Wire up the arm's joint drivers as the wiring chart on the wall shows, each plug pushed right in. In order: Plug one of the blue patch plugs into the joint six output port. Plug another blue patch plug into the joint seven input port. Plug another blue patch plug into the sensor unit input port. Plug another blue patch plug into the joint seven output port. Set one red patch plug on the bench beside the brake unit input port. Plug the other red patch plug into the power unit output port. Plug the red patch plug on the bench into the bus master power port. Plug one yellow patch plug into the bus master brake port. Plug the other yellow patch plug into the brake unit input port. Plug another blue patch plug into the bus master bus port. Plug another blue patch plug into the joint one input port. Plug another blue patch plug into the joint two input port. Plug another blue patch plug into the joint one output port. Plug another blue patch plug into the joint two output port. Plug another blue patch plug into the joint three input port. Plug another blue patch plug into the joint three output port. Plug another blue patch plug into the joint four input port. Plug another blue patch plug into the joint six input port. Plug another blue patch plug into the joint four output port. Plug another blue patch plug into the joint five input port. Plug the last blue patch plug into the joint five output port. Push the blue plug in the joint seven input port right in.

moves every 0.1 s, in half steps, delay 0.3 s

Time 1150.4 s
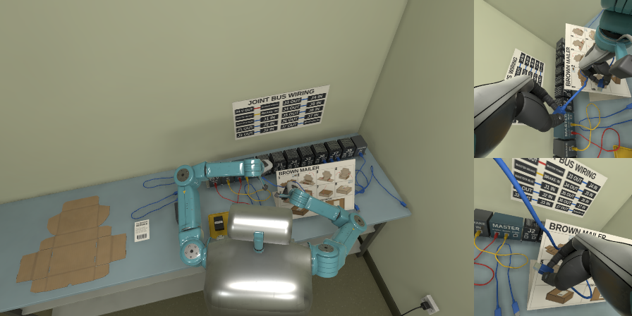C551 R544818445468594511534500594003t515534624i517559625m507545563e613806396 L516779449480597517433499426003t517466624i517440625m506455562e438751428

R500500500 B506555537
B505549533
B504539527
B502526518
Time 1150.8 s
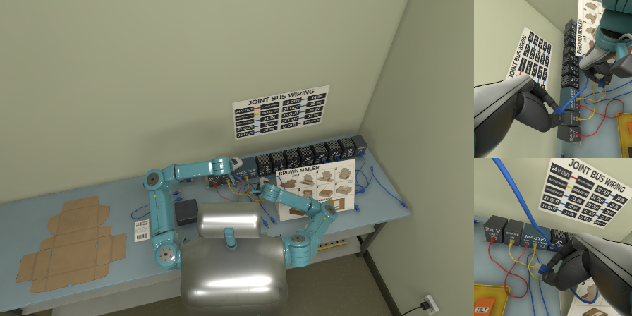C551 R509818452468594508523500597003t516534624i517559625m507545563e587806409 L480779453479597514441499419003t517466624i517440625m506455562e409751425

B501511508
hold
hold
hold
